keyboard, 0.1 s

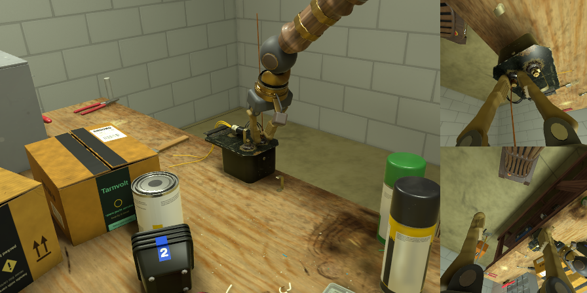R 368 89 1035, 0 100 0, -37 0 -93, 100. L 75 366 847, -13 93 33, -92 1 -39, 15. Camera 468, -3 42 91, 100 6 0

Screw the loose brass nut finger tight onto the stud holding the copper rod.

L> d1 w1 q11 z2
